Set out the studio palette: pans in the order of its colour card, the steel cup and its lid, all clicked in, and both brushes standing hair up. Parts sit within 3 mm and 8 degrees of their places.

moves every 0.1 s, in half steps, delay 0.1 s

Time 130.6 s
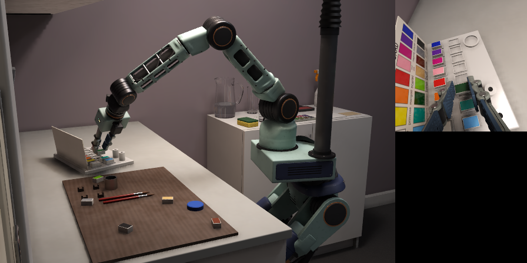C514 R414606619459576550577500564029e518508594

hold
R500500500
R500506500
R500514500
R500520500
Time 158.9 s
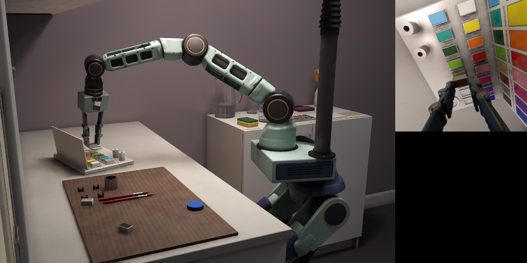C514 R402603634486597519421501438029e498523638

R482516523501494503500
R494508508502498501500
hold
hold
hold
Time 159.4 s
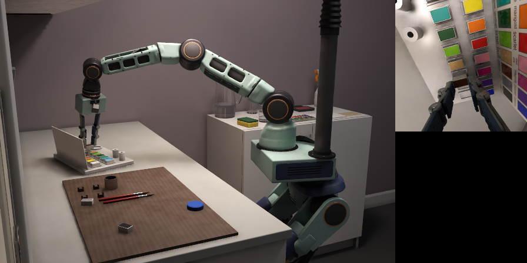C514 R399605638484597520423500436029e496527639

R498510499
R499520497
R501522498
R500516500
R499514502
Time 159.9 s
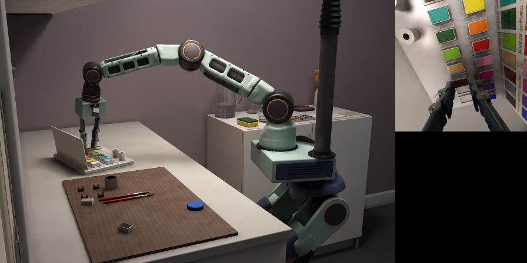C514 R399609638484597520423501436029e495528639

R500516500
R500520500
R500528500
R500536500499500497500
R500542500
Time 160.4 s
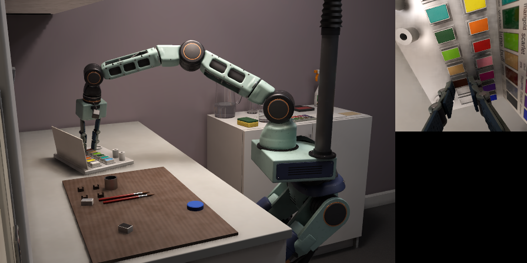C514 R399610638484597520423500436029e495529639

hold
R500542500
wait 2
R500520500499500497500
R500500500500500500500
R500496500
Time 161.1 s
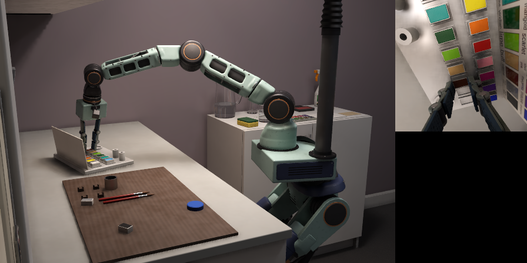C514 R399610638483597520423500436029e495529639

hold
hold
R500496500500500500514
hold
hold
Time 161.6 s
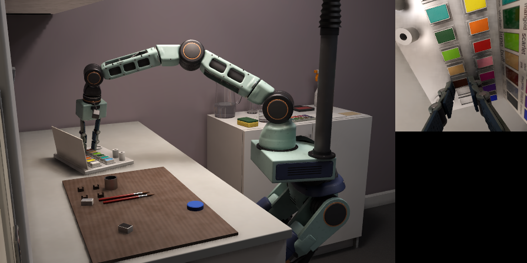C514 R399610638484597519423500436029e495528640

hold
hold
R500500500
R501490498
R502472496
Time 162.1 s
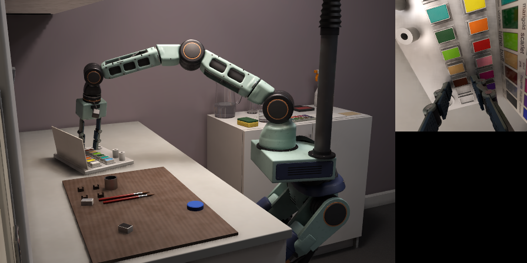C514 R399609638484597520423500436043e496528639

R509462484
R521468466496504500500
R536478442492508499500e522466499
R547486422487512499500
R556494406486514498500
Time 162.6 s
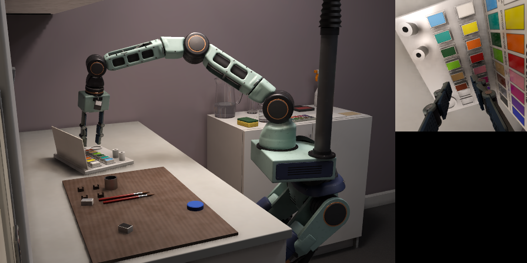C514 R405602628484597516421497439043e499522638

R561498400484516497500
R560500397481518494500
R553500399481518494500
R547502392479520493500
R538502392479520493500
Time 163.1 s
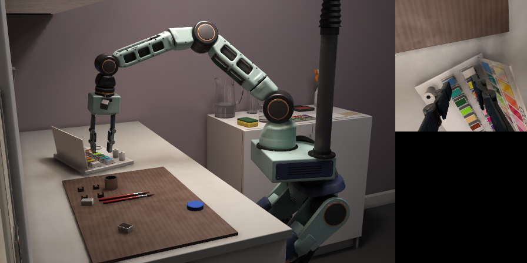C514 R420602601488599502412491454043e506512634

R525502391479518493500
R518502388480520491500
R512502383480520491500
R503504382480520491500
R500502380481520489500
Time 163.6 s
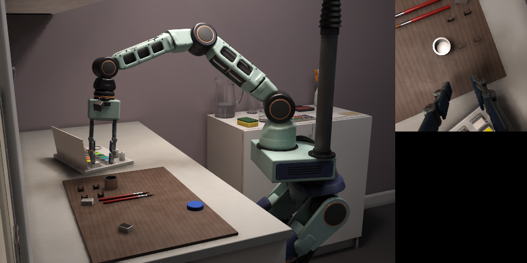C514 R426602570494599486404491473043e504514626

R499502382482518490500
R499504382484516491500
R499504386484516491500e477550448
R499506393486514492500e480550450
R499508406489510495500
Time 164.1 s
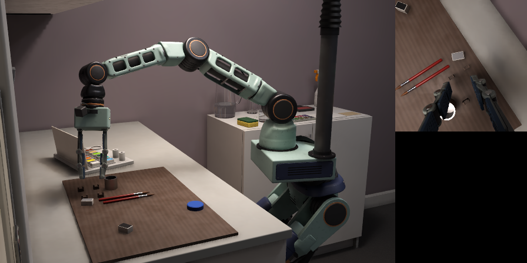C514 R426603538500596471400498491043e497525611

R499514428493508497500
R499520452494504498500
R499516473
R500506491
hold
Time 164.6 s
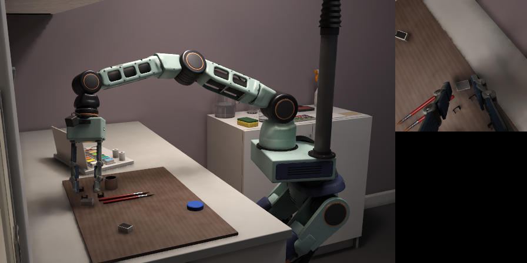C514 R426606523502594467400500495043e494535600

hold
R499514502
R500526500
R500528500
R499522502
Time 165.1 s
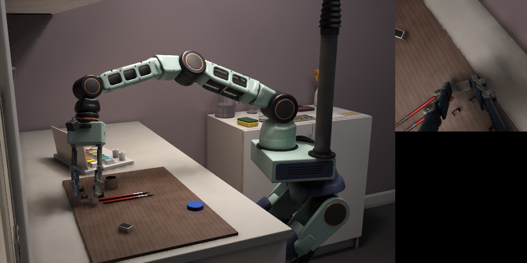C514 R426611523501594467400500495043e494536601

R499514502
hold
hold
hold
R500500500500500500476
hold
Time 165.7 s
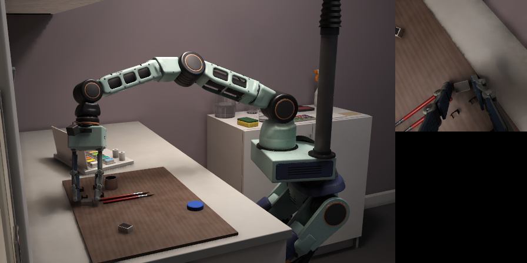C514 R426612523501594467400500495043e493537601

hold
hold
hold
hold
R500488500500502500500
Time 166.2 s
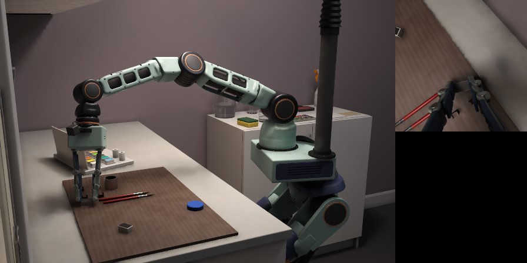C514 R426612523501594467400500495029e493537601

R499464502
R499450513501506498500
R501452529504516495500
R500464555507528494500
R501474583510538491500
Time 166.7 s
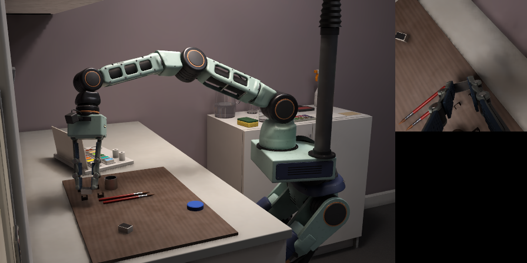C514 R426604526501595468400501501029e495532602

R501482603511546490500
R500490611513554490500
R502496612513558490500
R501498607512560492500
R499498602513560495500
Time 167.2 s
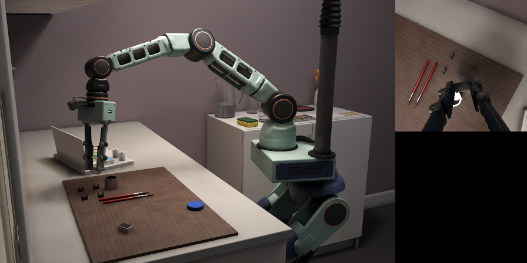C514 R426599553495598478412506546029e502517614

R501498598513560495500
R498498595511560496500
R494500595512560498500
R489498596511560500500
R484498591509560504500
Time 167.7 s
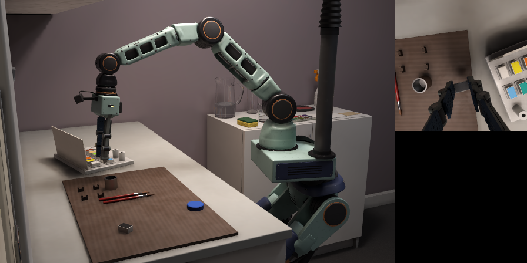C514 R425599583490599494456501590029e511507619

R478500591508562506500
R469498587508560506500e495504507
R461498590508560508500e487512505
R455500588505560509500
R450498585506560511500
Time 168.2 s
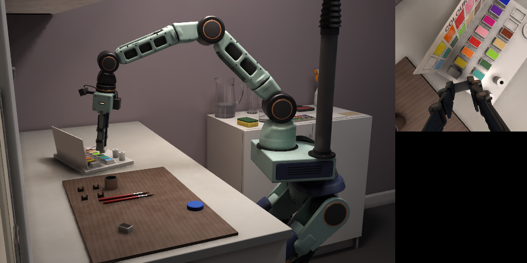C514 R417598608485599508512494599029e510508621

R444500589507560514500
R441502592504558515500
R439504596504556517500
R442512593504550517500
R452520575503538514500
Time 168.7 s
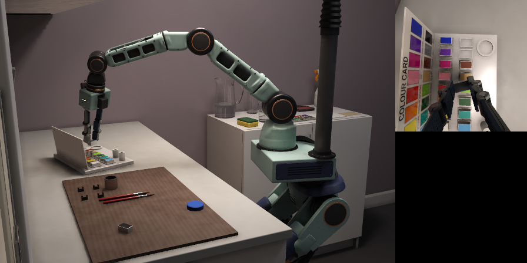C514 R401599632481596521563496577029e500519622

R463526556502528512500
R475530537501516507500
R487524520
R494512508501502503500
hold
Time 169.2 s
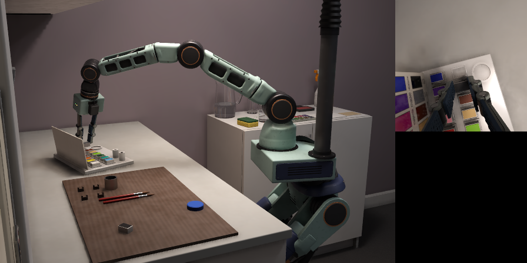C514 R394605644479594526577499564029e495526624

hold
hold
R500512500
R501520498
R500522500
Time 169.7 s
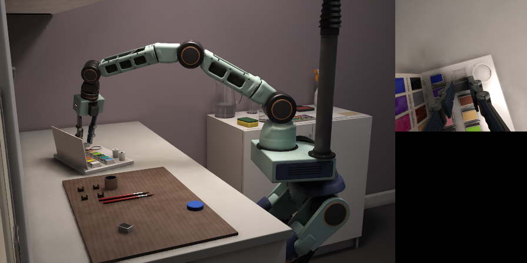C514 R394606644478594526577500564029e495526623

R500516500
R500514500
R500514500
R500520500
R500530500499500497500
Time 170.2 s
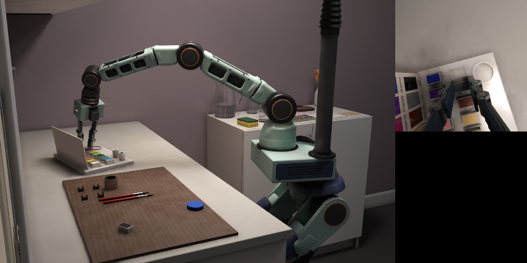C514 R394610644478594527577500564029e495527623

R500538500
R500544500
R500544500
hold
hold
R500520500499500497500
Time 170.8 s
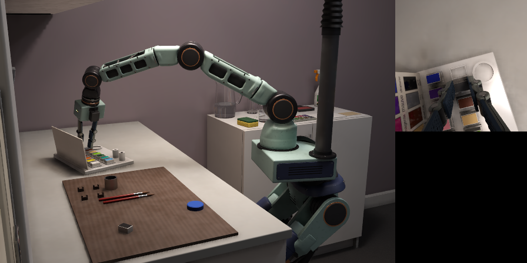C514 R394610644477594527577500564029e494527623

R500500500500500500500
R500496500
R500494500
hold
hold
R500494500500500500514
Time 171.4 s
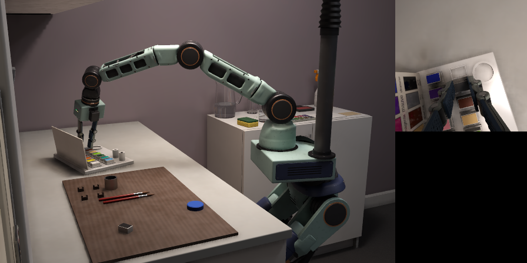C514 R394610644477594527577500564029e495526623

hold
hold
hold
R503492499
R504472495
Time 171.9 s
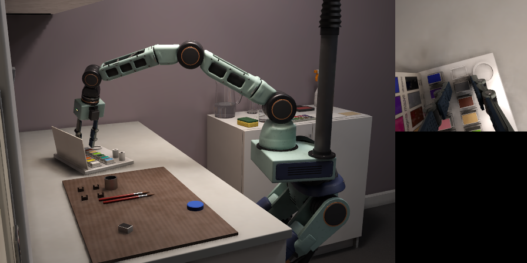C514 R394609644477594527577500564043e496525623

R512462481500496500500
R524468460499490497500
R539478434498482495500
R556486411498474495500
R565494400498468495500
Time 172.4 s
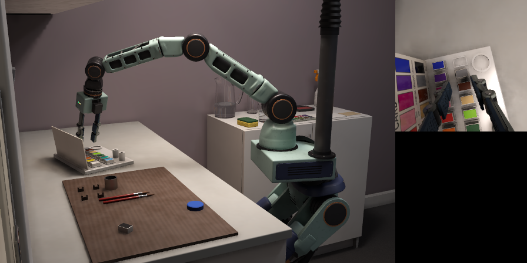C514 R399602635477594524572500570043e501518620

R568498392497464492500e549448487
R567500392495462491500
R567500392495460491500
R566502389496458494500
R557502388495458496500
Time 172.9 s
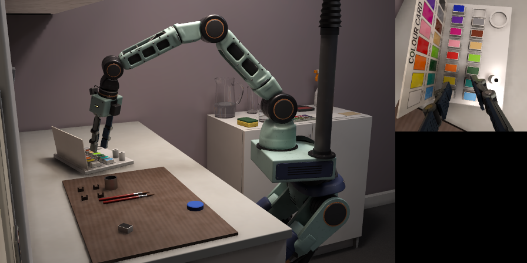C514 R419601604476596512540499592043e517502615

R552502390495456496500
R549502382495454496500
R543502381494454498500
R538502381494454499500
R537502379493452501500
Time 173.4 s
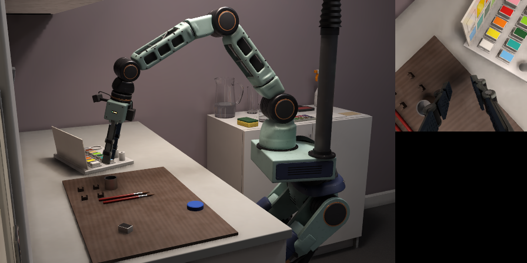C514 R432602576475597500503501600043e521499611

R536500376495452502500
R535502380496454505500
R535502378495454507500
R534500382495456507500
R535500380494458508500
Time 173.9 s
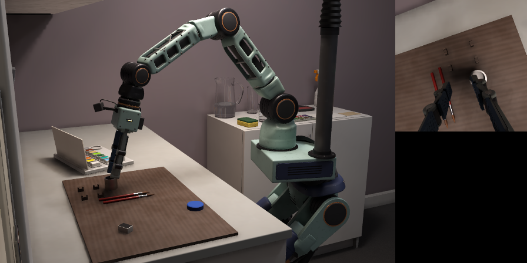C514 R442602543476596485459504591043e521501605

R535504380494460508500e486522472
R535502380494460508500
R535502378494462508500
R537502381495466511500
R534504386495470511500
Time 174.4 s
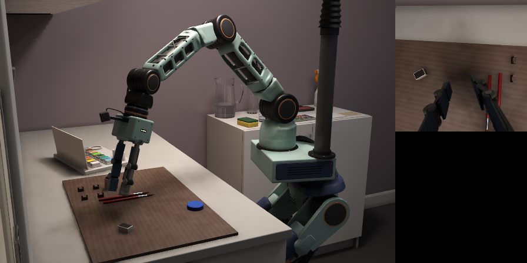C514 R451603510477593472428503569043e517508595

R529508399494476508500
R523512423495482507500
R515518450498490504500
R507516473
hold
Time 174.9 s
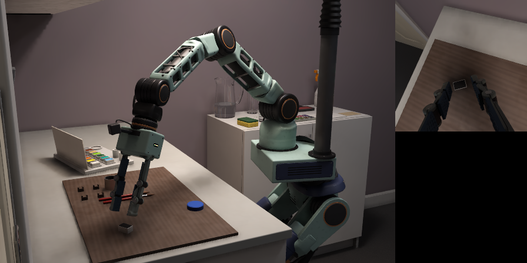C514 R459605486477591465415499553043e516516583

R500502500
hold
hold
R501512498
R501526498
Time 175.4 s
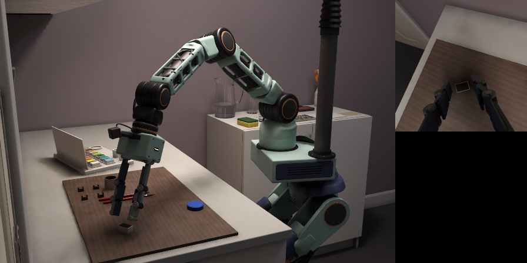C514 R459607484477591465415499553043e516517582

R500530500
R501522503
R500510500
R500504500
hold
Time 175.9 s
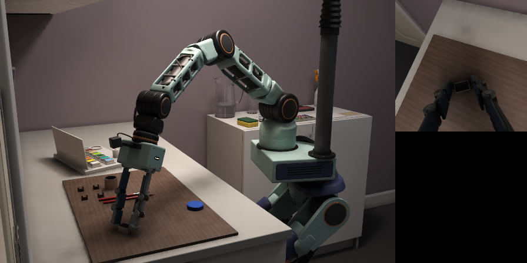C514 R459612484477591465415499553043e515519581

hold
hold
hold
R500500500500500500476
hold
hold
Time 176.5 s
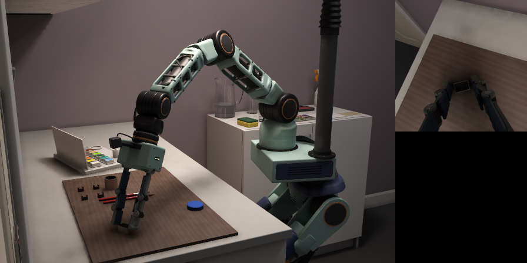C514 R459612484477591465415499553032e515519581

hold
hold
hold
R500488500
R499464502
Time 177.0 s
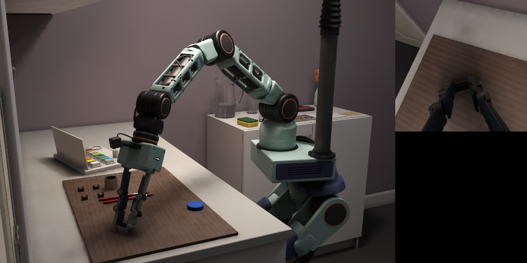C514 R459612484477591465415499553029e515518581

R496450514501504498500
R491452531502510496500
R482462556502514496500
R476474581502520494500
R470484605503526493500
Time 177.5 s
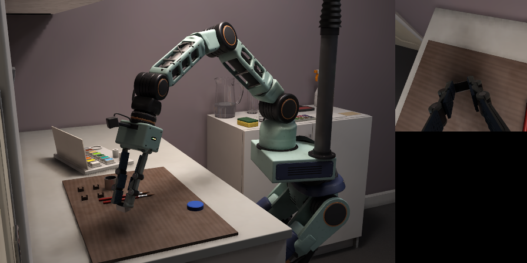C514 R456601496476592468421501561029e518511589

R465492616504530491500
R465496622507534490500e506472553
R465498620507536490500
R465500622506538492500
R465500622505540493500
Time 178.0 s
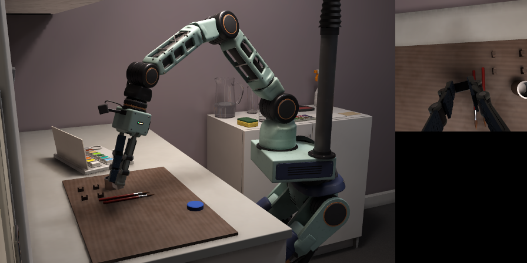C514 R447599525475594478442504581029e520504600

R465498620507542494500
R463498619507542494500
R463498621506542496500
R465500622505544498500
R465498622506546501500
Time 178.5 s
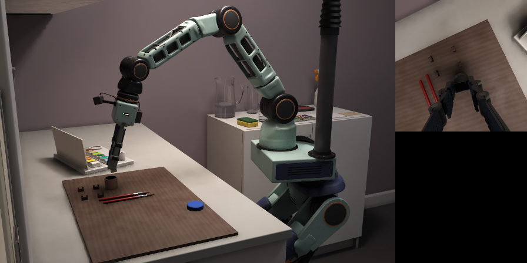C514 R437599558474596492478502598029e523499608

R463498619506544501500
R459500620506544501500
R455500618506544502500
R450500616505544504500
R444498613505542504500
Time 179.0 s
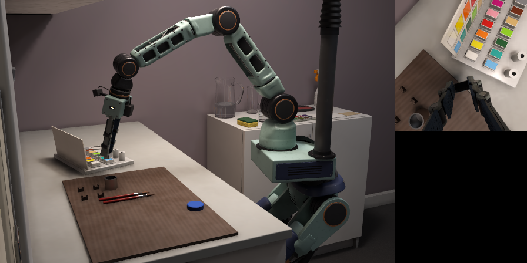C514 R425599594473596509524497597029e521500613

R439498611506542507500
R436500607505540509500e461530516
R432500608505538509500
R430500607505536509500
R430500605504534511500
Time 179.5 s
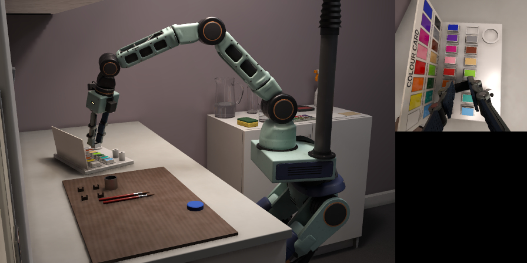C514 R407598623474594523558496581029e509509617

R430504605504532511500
R437510595504526511500
R446520579503522508500
R459526560503516508500
R474532541502508505500
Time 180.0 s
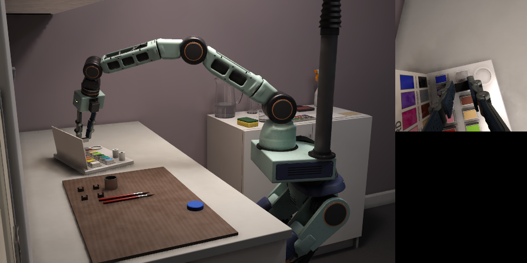C514 R392601645474591531575499566029e498522622

R487524520
R495510507
hold
R500500500
hold
R500506500
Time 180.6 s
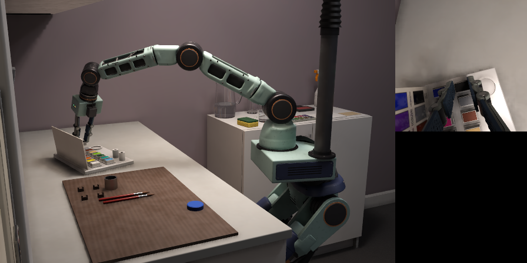C514 R389605649473591532576500565029e495527623

R500514500500502500500
R500520500
R498520499
R500516500
R500514500
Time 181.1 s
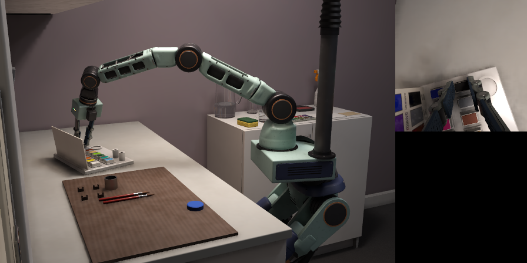C514 R389609649473591533577500564029e494529623

R500516500
R500526500498500499500
R500534500
R500542500497500497500
R500544500
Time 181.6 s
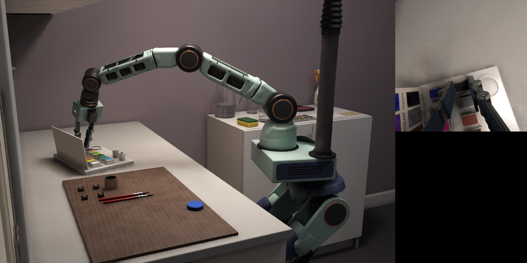C514 R389610649472590533577501564029e493529623

hold
hold
R500522500499500497500
R500502500500500500500
R500496500
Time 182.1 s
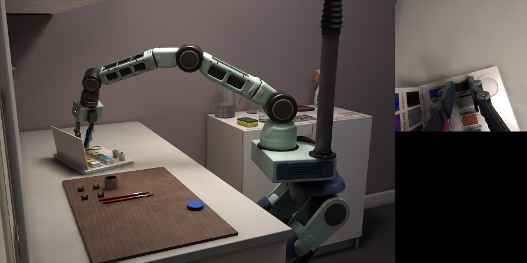C514 R389610649472590533577501564029e494528623

hold
hold
R500496500502500501510
R500496500502500501508
hold
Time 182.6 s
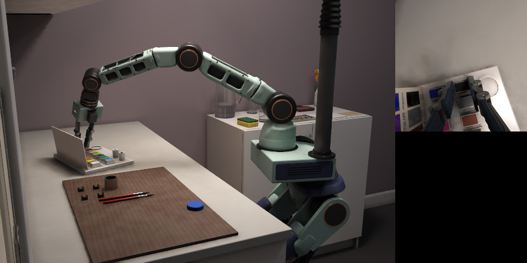C514 R389610649472590533577501564029e494528623

hold
R500496500500500500500
hold
hold
hold
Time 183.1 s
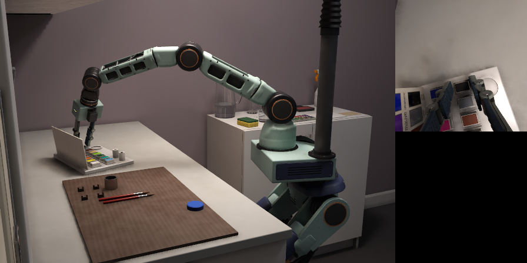C514 R389609649471590533577501564037e494527623

R503490499
R504470495
R513460480
R527466457499498497500
R543476431496496494500
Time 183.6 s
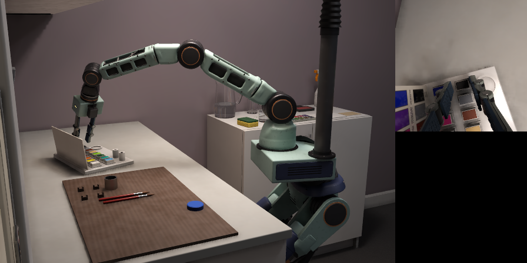C514 R390604648471590533577501564037e496524622

R558484412494496493500
R567492396492494492500
R568496392493492491500
R569498391491492490500e538462477
R568498392491492490500
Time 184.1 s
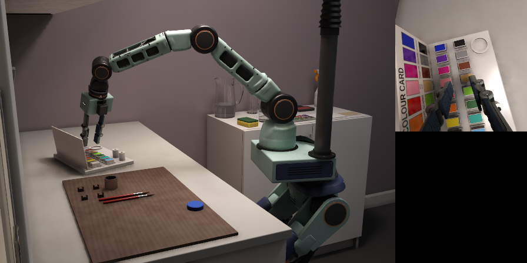C514 R406600624475593527573500568037e507511613

R567496390491492490500
R564498388491492490500
R557498388491492490500
R549498386491492490500
R545498376491492490500
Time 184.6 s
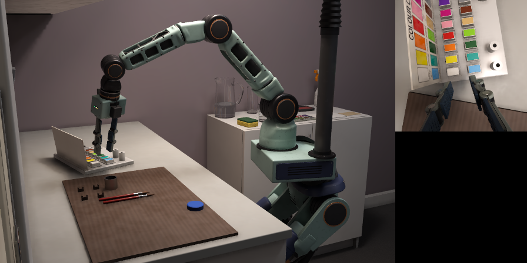C514 R425600591482597517567499574037e517504605

R536500376491494490500
R529502382492494492500
R525506397493494495500
R520510419495496496500
R514520443497498497500
